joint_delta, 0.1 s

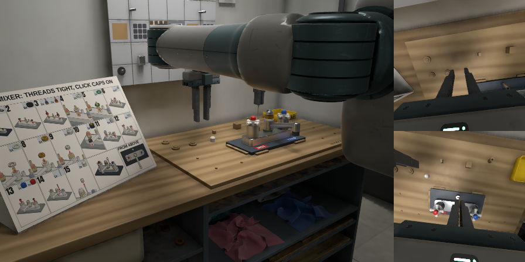R joints 96 32 -92 93 -85 91 -121, 647 -163 153, 1 -1 -100, 4 -100 1, 5. L joints 90 8 -91 59 -89 89 -126, 739 22 99, -1 0 -100, 5 -100 0, 31. Torso joints 648. Base. Camera -225 639 398, 81 -50 -29, -53 -85 0

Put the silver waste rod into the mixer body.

R488501498514494490507495 L500501500501499499504499 B500500500
